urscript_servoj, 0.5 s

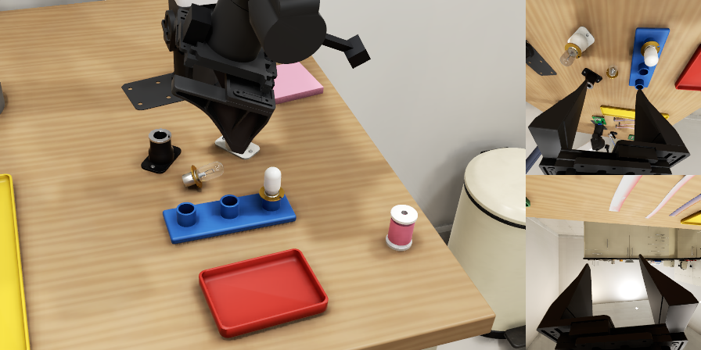R joints 3 -59 150 32 91 -11, 281 -300 128, 84 2 -55, -14 98 -17, 75. L joints 8 0 110 81 72 -106, 291 254 96, -22 -28 -93, 92 -39 -9, 75. Camera 907 -44 572, -69 37 -63, 45 89 3
servoj([0.0583, -1.0268, 2.6107, 0.5671, 1.5953, -0.1893]) # right
rq_move(0) # right
servoj([0.1416, -0.0063, 1.9216, 1.4105, 1.2550, -1.8426]) # left
rq_move(0) # left

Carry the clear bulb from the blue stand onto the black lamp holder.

servoj([0.1349, -0.0134, 2.0096, 1.3292, 1.1964, -1.8599]) # left
rq_move(99) # left
